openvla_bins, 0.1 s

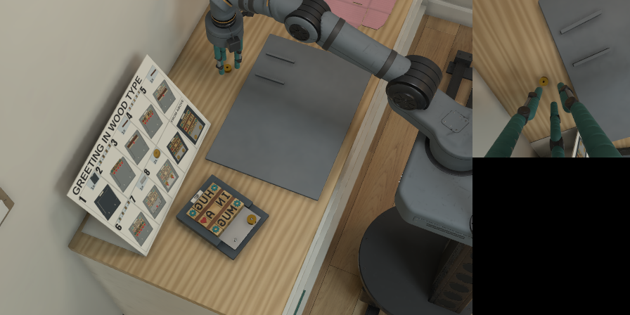R -25 -268 1933, 3 46 89, 99 8 -8, 40. Base. Camera 1644, -6 -47 -88

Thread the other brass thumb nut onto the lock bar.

128 124 132 127 123 120 79 128 128 128
